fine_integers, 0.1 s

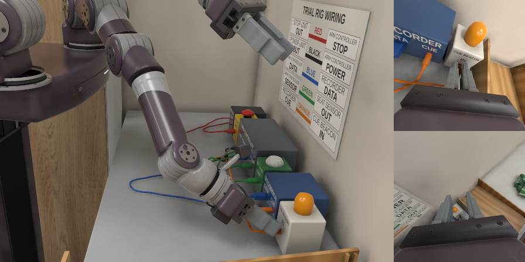R 534 -253 389, 74 -37 -57, -45 -89 0, 34. L 569 -231 47, 83 0 -55, 18 -95 26, 11. Base. Camera 451 -835 483, -6 92 -38, 99 9 6
53352,-25344,38881,25340,-5967,13306,3392,56897,-23132,4734,26120,4227,14021,1071,0,0,0

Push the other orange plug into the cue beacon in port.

53402,-25379,38847,25351,-5965,13280,3392,57874,-22938,4788,26068,4259,14088,0,5,-2,3
